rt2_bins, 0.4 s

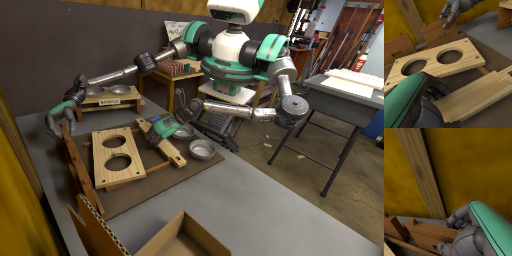R 759 -221 84, 20 74 -64, 98 -18 10, 14, tips 15 31 125, 21 61 126, 4 59 126, -12 58 122, -27 60 109. L 499 -34 36, -11 -35 -93, -94 35 -2, 45, tips 16 -17 124, 20 -78 125, 3 -77 125, -13 -76 122, -28 -75 110. Base. Camera 956 412 502, -72 -45 -53, -59 80 11

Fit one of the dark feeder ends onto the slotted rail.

0 128 128 128 128 128 128 255 132 157 114 127 116 122 128 121 124 128 124 126 128 127 128 128 128 128 128 128 128 173 127 129 128 128 127 128 128 128 128 128 128 128 128 128 128 128 128 128
